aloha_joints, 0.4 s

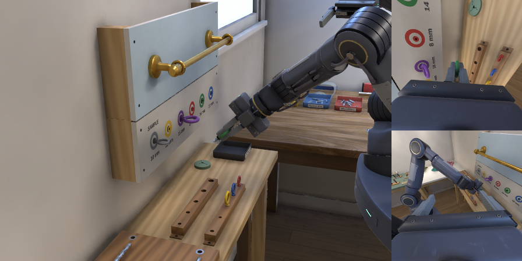R joints -21 -49 -15 112 23 73 127, 223 -210 458, 53 77 -35, 82 -58 -2, 110. L joints -23 43 22 100 83 -45 1, 553 -69 181, 75 -12 -65, -63 18 -75, 7. Torso joints 474. Camera 519 1079 638, 9 -93 -36, -100 -9 -3
[-0.401, 0.750, 0.380, 1.745, 1.454, -0.787, 0.025, 0.07, -0.360, -0.855, -0.255, 1.963, 0.397, 1.280, 2.222, 1.00, 0.474]

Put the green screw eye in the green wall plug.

[-0.580, 0.889, 0.338, 1.683, 1.065, -0.940, 0.430, 0.00, -0.361, -0.855, -0.255, 1.963, 0.397, 1.280, 2.221, 1.00, 0.474]
